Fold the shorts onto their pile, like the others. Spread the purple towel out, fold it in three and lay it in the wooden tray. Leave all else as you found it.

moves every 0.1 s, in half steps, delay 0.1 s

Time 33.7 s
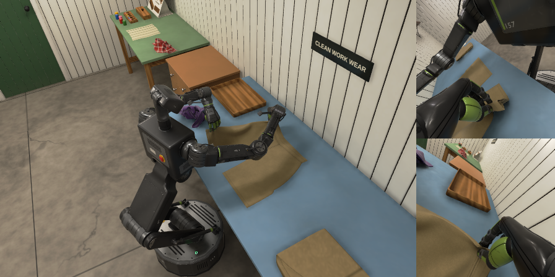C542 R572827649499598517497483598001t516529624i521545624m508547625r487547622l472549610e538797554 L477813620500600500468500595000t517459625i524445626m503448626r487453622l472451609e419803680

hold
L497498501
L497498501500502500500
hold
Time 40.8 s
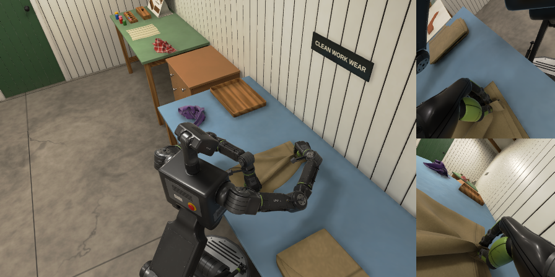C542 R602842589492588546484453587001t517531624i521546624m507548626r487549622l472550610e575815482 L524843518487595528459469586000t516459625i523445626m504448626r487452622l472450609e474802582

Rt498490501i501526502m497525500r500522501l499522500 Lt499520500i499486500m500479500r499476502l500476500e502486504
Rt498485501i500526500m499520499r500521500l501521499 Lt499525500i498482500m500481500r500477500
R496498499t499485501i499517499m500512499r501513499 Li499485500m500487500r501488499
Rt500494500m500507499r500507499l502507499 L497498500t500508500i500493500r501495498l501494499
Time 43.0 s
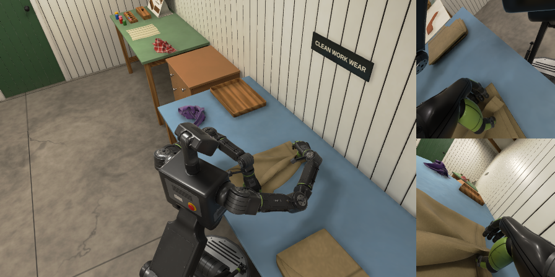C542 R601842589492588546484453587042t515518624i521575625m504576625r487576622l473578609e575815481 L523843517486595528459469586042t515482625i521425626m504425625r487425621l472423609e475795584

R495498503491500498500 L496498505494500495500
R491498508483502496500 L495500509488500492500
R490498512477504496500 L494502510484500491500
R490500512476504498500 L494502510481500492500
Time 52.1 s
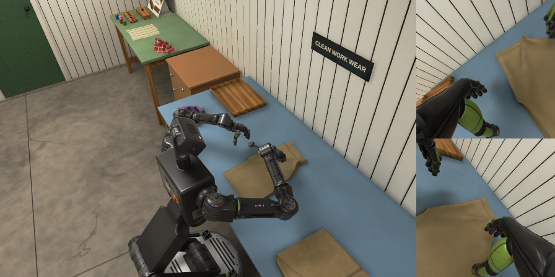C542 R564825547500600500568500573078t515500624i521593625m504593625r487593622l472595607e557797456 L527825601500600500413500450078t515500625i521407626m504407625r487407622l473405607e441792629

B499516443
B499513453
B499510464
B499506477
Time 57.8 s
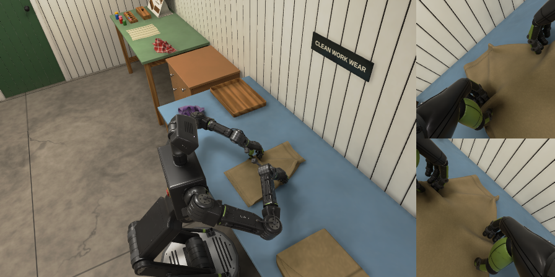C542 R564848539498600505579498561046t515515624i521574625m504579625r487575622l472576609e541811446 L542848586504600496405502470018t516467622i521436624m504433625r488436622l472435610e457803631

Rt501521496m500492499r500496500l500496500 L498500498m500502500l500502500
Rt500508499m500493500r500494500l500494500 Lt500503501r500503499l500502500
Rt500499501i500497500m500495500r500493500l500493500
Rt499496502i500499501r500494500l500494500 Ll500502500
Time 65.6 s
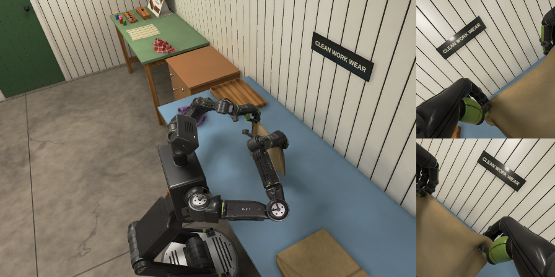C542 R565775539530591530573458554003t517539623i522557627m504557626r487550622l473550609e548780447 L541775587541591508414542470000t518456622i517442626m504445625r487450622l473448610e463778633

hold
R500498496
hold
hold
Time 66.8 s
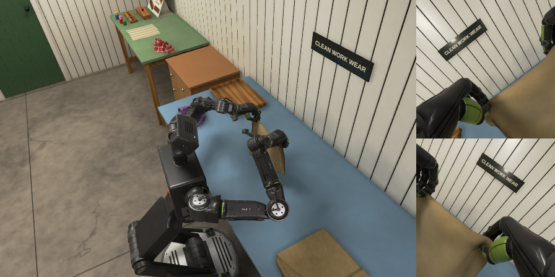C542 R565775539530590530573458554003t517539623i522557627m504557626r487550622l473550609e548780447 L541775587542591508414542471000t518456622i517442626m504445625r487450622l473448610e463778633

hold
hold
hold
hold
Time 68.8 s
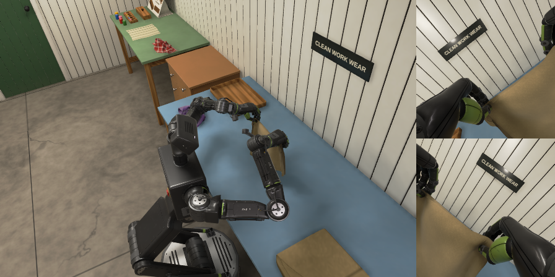C542 R565775539530590530573458554003t517539623i522557627m504557626r487550622l473550609e548780447 L541775587542591508414542471000t518456622i517442626m504445625r487450622l473448610e463778633

hold
hold
hold
hold
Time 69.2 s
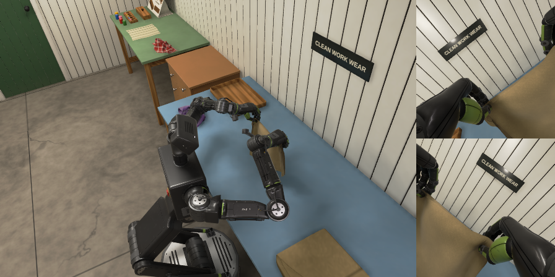C542 R565775539530590530573458554003t517539623i522557627m504557626r487550622l473550609e548780447 L541775587542591508414542471000t518456622i517442626m504445625r487450622l473448610e463778633

hold
hold
hold
hold
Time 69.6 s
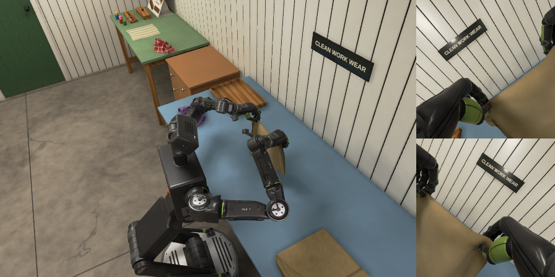C542 R565775539530590530573458554003t517539623i522557627m504557626r487550622l473550609e548780447 L541775587542591508414542471000t518456622i517442626m504445625r487450622l473448610e463778633

hold
hold
hold
hold
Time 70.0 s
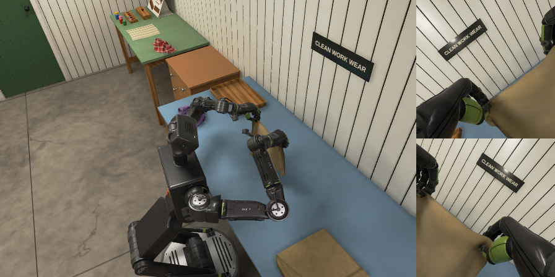C542 R565775539530590530573458554003t517539623i522557627m504557626r487550622l473550609e548780447 L541775587542591508414542471000t518456622i517442626m504445625r487450622l473448610e463778633

hold
hold
hold
hold
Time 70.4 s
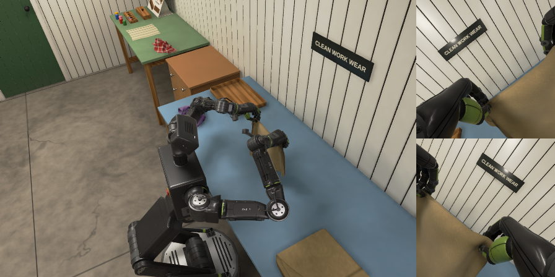C542 R565775539530590530573458554003t517539623i522557627m504557626r487550622l473550609e548780447 L541775587542591508414542471000t518456622i517442626m504445625r487450622l473448610e463778633

hold
hold
R498492496e500488496 L498490498e496486502
R498478496e500474496 L498476498e496472502
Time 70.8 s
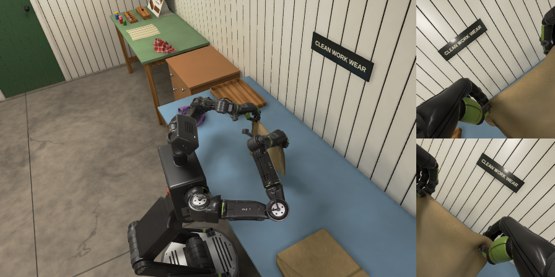C542 R565775539530591530573458554003t517539623i522557627m504557626r487550622l473550609e548779446 L541775587541591508414542471000t518456622i517442626m504445625r487450622l473448610e463777633

R498464496e500464498 L498464498e498466502
R498462498e500462500 L498462498e500464500
R500472498e500474500 L498472500e498474502
hold
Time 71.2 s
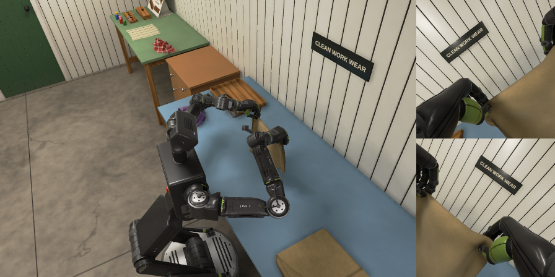C542 R565768539530591530573458554003t517539623i522557627m504557626r487550622l473550609e548772446 L541768587542591508414542471000t518456622i517442626m504445625r487450622l473448610e463770633

hold
L496500498
hold
hold
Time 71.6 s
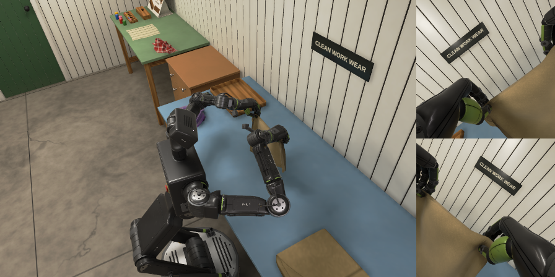C542 R565768539530591530573458554003t517539623i522557627m504557626r487550622l473550609e548772446 L541768587541591508414542471000t518456622i517442626m504445625r487450622l473448610e463770633

hold
B500500498
B501499492
B502497482
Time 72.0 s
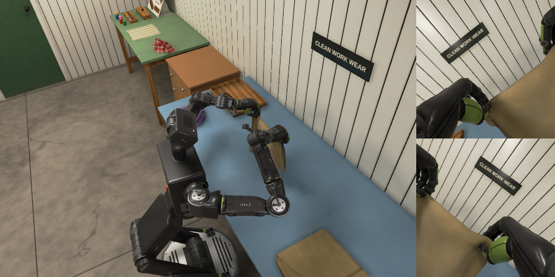C542 R565767538530591530573458554003t517539623i522557627m504557626r487550622l473550609e547772445 L542768586542591508414542471000t518456622i517442626m504445625r487450622l473448610e464770633

B503495471
B505494459
B506492450
B506491442
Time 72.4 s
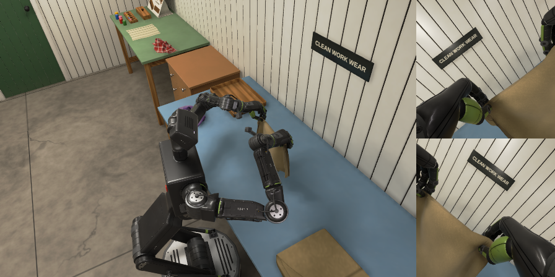C542 R570767525533591526578458546003t517539623i522557627m504557626r487550622l473550609e543772432 L551767575542591504412542479000t518456622i517442626m504445625r487450622l473448610e481769628

L498496498 B507490435
B508489429
R496496497 B508488425
B508487422
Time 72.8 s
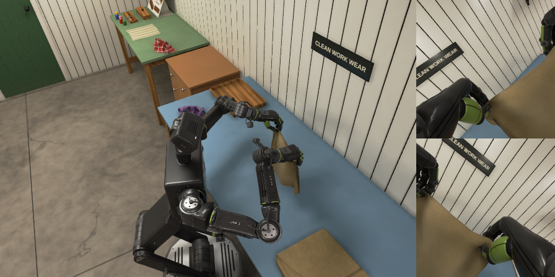C542 R576767495538591519586458530003t517539623i522557627m504557626r487550622l473550609e530772409 L568767548542591495409542497000t518456622i517442626m504445625r487450622l473448610e511769613

B508487420
B508487420
B508488423
B508489426
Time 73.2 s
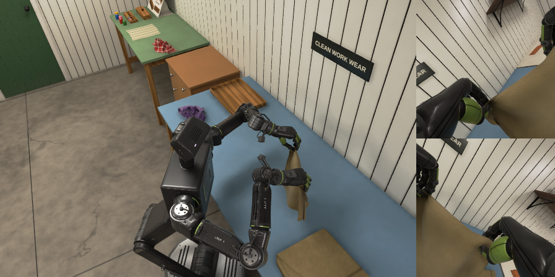C542 R575767459541591510590458508003t517539623i522557627m504557626r487550622l473550609e510772386 L580767512540591486411542519000t518456622i517442626m504446625r487450622l473448610e539769590

B507489431
B506490437
B506491446
B505493455
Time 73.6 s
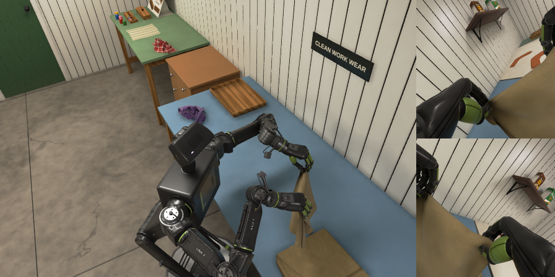C542 R567767430542591502590458490003t516539623i522557627m504557626r487550622l473550609e490772373 L583767481536591478417542537000t518456622i517442626m504446625r487450622l473448610e558769566

B504495464
B503496474
B502498485
hold
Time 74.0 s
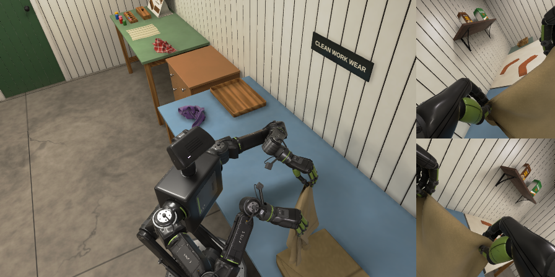C542 R562767417542591497589458481003t516539623i522557627m504557626r487550622l473550609e481772368 L582767466534591475421542544000t518456622i517442626m504446625r487450622l473448610e565769555

hold
hold
hold
hold
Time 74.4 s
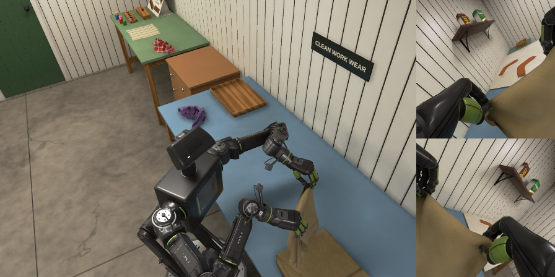C542 R562767417542591497589458481003t516539623i522557627m504557626r487550622l473550609e481772368 L582767466534591474421542545000t518456622i517442626m504446625r487450622l473448610e565769555

hold
hold
hold
hold
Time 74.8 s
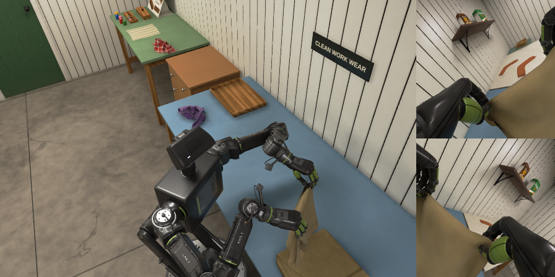C542 R562767416542591497589458481003t516539623i522557627m504557626r487550622l473550609e481772368 L582767466534591474421542545000t518456622i517442626m504446625r487450622l473448610e565769555

hold
hold
hold
hold
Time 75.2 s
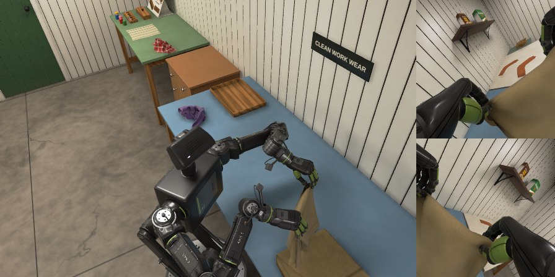C542 R562767416542591497589458481003t516539623i522557627m504557626r487550622l473550609e481772368 L582767466534591474421542545000t518456622i517442626m504446625r487450622l473448610e565769555

hold
hold
hold
hold
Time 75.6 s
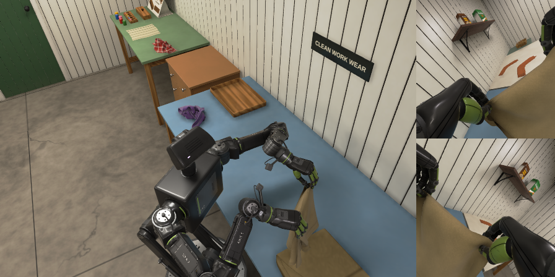C542 R562767416542591497589458481003t516539623i522557627m504557626r487550622l473550609e481772368 L582767466534591474421542545000t518456622i517442626m504446625r487450622l473448610e565769555

hold
hold
R500498492499504499500 L509498489499504499500
R505498482499508499500 L522498477499508499500
R510498475500512497500 L528498469497512497500
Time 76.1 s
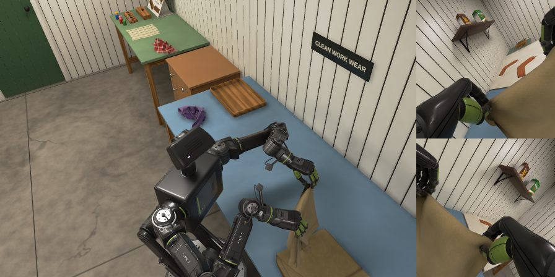C542 R562767415543590496588457480003t516539623i522557627m504557626r487550622l473550609e481772368 L584767464534590473422543546000t518456622i517442626m504446625r487450622l473448610e565770554

R511498474500512497500 L531498466497512497500
R511498474497512497500 L534498463497512497500
R510498472497514497500 L536498462497514494500
R511498471499516496500 L537500460497516494500
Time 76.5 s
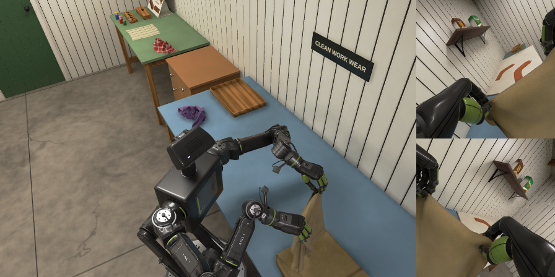C542 R565768410544590491585456473003t516539623i522557627m504557626r487550622l473550609e481772368 L591767456532589469427544552000t518456622i517442626m504446625r487450622l473448610e566773551

R511498471499516496500 L540500458496516496500
R513498469499516496500 L540500455496516496500
R514498468497516497500 L540500452496516496500
R516500467497516497500 L542500451496516496500
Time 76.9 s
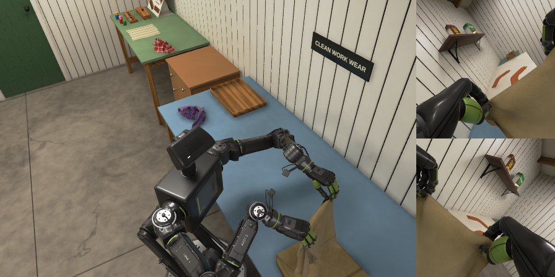C542 R569768403545588486580453463003t516539623i522557627m504557626r487550622l473550609e482772368 L600768446531588463435548559000t518456622i517442626m504446625r487450622l473448610e568775546

R516500467499518496500 L543500449496518496500e507502469
R514500465499518496500 L542500448496518496500
R514500465499518496500 L542498448495518494500
R514502465497516497500 L540502446495516494500
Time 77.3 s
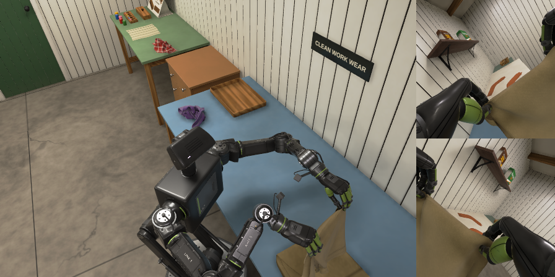C542 R573768396545587479574451454003t516539623i522557627m504557626r487550622l473550609e484772369 L609768435527586457445551566000t518456622i517442626m504446625r487450622l473448610e569776538

R517504465496516496500 L542504442495514494500
R519504461495514494500e500502500 L545506437493512493500
R520508460495514494500e500502500 L545506431492510494500
R520510460495514491500 L544510430492510494500
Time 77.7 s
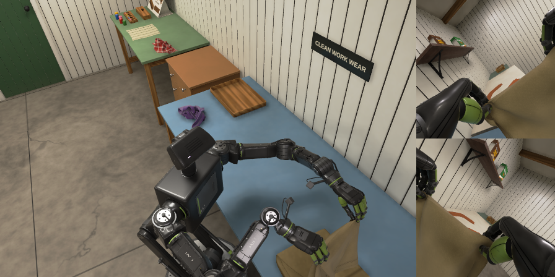C542 R577770388545585472567447448003t516539623i522557627m504557626r487550622l473550609e484773370 L618770422526583451454555569000t518456622i517442626m504446625r487450622l473448610e570776525

R519514461495512491500 L545514431493510493500
R517516465495512494500 L541516438493510493500
R514518471495512494500 L533516448492508494500
R511520479495512494500 L526518460492508494500
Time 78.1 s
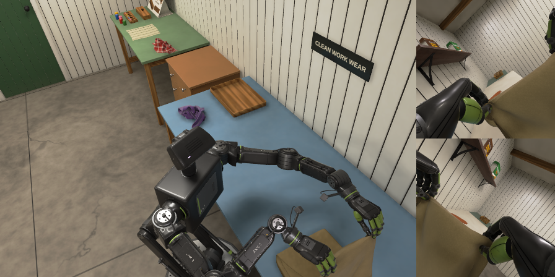C542 R582773379546582465560443444003t515539623i522557627m504557626r487550622l473550609e485775371 L627773407524580445461560570000t518456622i517442626m504446625r487450622l473448610e568776509

R506522486495510494500 L518520472495508494500
R502524493496508496500 L510522488496506496500
R499530499 L503524497497504497500
R496538504499502499500 L498528507
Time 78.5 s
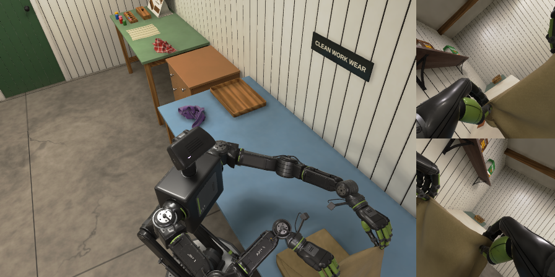C542 R584779376546579460554439442003t515539623i522557627m504557626r487550622l473550609e486779372 L630778401523577441467563570000t518456622i517442626m504446625r487450622l473448610e566779503

R494544505e493524498 L495532510499502499500
R494548505e493522498 L494534514
R494544505e494522500 L494530514
R494526505 L494518511
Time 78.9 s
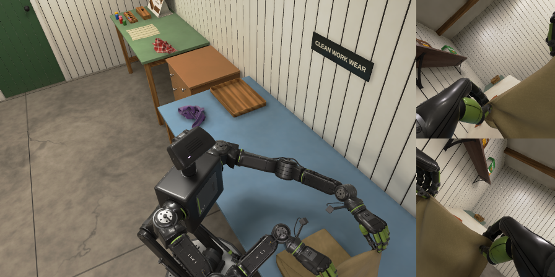C542 R584789377546579459553438442003t515539623i522557627m504557626r487550622l473550609e484784372 L630786402523577440468564570000t518456622i517442626m504446625r487450622l473448610e566784506

R494508503
hold
hold
hold
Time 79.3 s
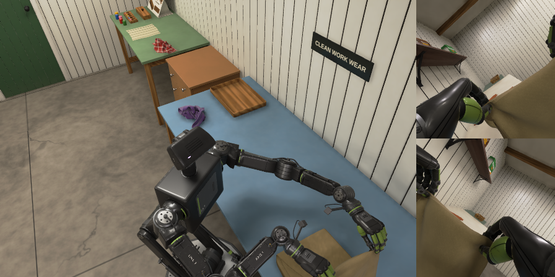C542 R583791377546579459553438442003t515539623i522557627m504557626r487550622l473550609e484785372 L629788403523577440468564570000t518456622i517442626m504446625r487450622l473448610e566785507

hold
hold
hold
hold
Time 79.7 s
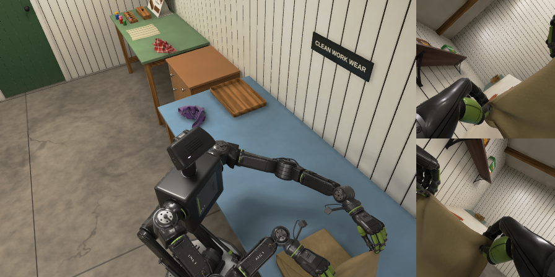C542 R584791377546579459553438442003t515539623i522557627m504557626r487550622l473550609e484785372 L629788403523577440468564570000t518456622i517442626m504446625r487450622l473448610e566785507

hold
hold
hold
hold
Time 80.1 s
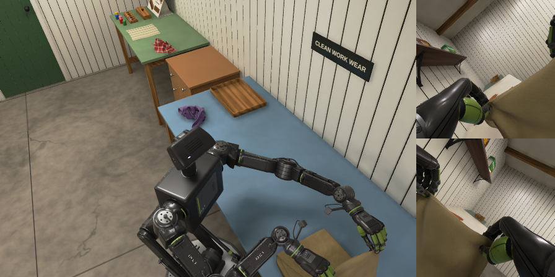C542 R583791377546579459553438442003t515539623i522557627m504557626r487550622l473550609e484785372 L629788403523577440468564570000t518456622i517442626m504446625r487450622l473448610e566785507

hold
hold
hold
hold
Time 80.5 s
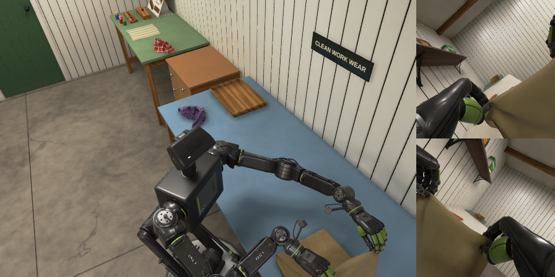C542 R583791377546579459553438442003t515539623i522557627m504557626r487550622l473550609e484785372 L629788403523577440468564570000t518456622i517442626m504446625r487450622l473448610e566785507

hold
R494510505 L497506508
R491524511501500501500 L492516515
R488530516 L491524522
R486528521501502501500 L489520526
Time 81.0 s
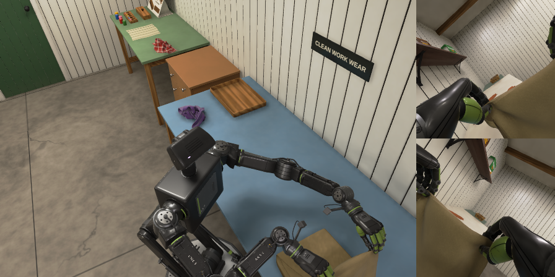C542 R583795379546579460554439442003t515539623i522557627m504557626r487550622l473550609e484787372 L628790405523577440468564570000t518456622i517442626m504446625r487450622l473448610e566788510

R483526529501500501500 L486516532499502501500
R480524535503500503500 L482512536
R476520539e504510507 L478510542500502500500e502514552
R474520543e505512509 L477508546
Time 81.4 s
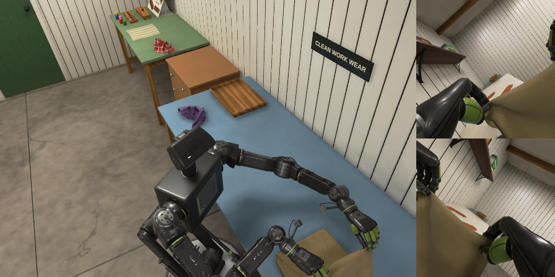C542 R580800385545580461554440441003t515539623i522557627m504557626r487550622l473550609e484790373 L625795411522577440469564570000t518456622i517442626m504446625r487450622l473448610e567792520

R476518541501500501500e507512510 L478512547500502500500
R477520540503500503500e507512510 L480514543
R477522537503500503500 L480518540
R479520533503500503500 L480520537
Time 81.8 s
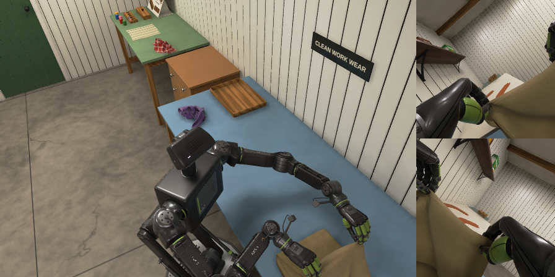C542 R576805393544581461555441440003t515539623i522557627m504557626r487550622l473550609e486793375 L621798420521577440470564571000t518456622i517442626m504446625r487450622l473448610e566796531

R480518532503500503500 L483522535
R482518530503500503500 L485522531
R483516526 L485522528
R485514519 L486518524
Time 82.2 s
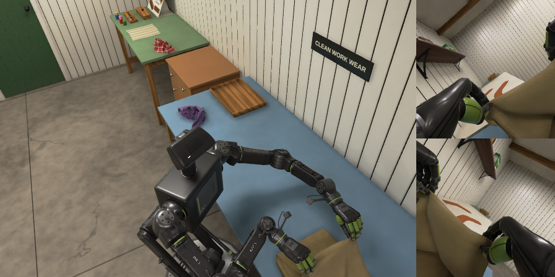C542 R572809400543582463556443439003t515539623i522557627m504557626r487550622l473550609e487796378 L618804427521577440470564571000t518456622i517442626m504446625r487450622l473448610e564799538

R490508512501500501500 L491510514
L497500506
hold
hold
